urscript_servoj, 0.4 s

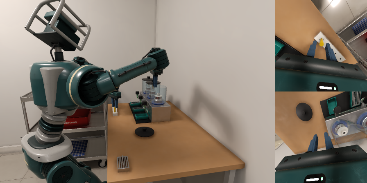R joints 115 33 -105 75 -70 94 -97, 539 -206 284, 0 0 -100, 69 72 0, 22. L joints 103 28 -121 94 101 -65 55, 477 130 75, -1 0 -100, 9 100 0, 31. Torso joints 361. Base. Camera -314 -783 504, 74 63 -25, 65 -76 0
servoj([2.0007, 0.5800, -1.8385, 1.3131, -1.2223, 1.6402, -1.6845]) # right
rq_move(203) # right
servoj([1.7969, 0.4821, -2.1198, 1.6382, 1.7667, -1.1263, 0.9686]) # left
rq_move(184) # left
set_torso([0.361])
set_base([0.000, 0.000, 0.0000])

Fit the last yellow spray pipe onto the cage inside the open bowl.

servoj([1.7667, 0.4794, -2.1287, 1.6315, 1.7407, -1.1019, 0.9755]) # left
